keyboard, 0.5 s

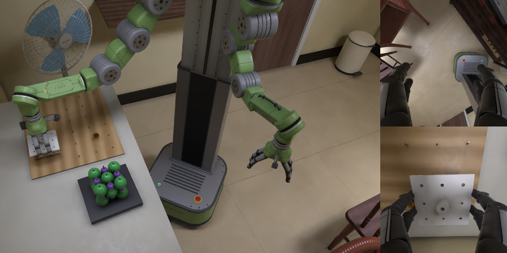R -509 1087 855, 0 100 0, 40 0 -91, 106, tips 18 -63 148, 18 59 147, -18 59 147, -18 -63 147. L 384 1005 720, 0 100 0, -93 0 37, 126, tips 18 74 147, 18 -74 147, -18 -74 147, -18 74 147. Base. Camera 1993, 6 74 67, 100 -8 0

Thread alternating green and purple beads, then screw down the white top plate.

R> d87 r64 s53 q1 x15
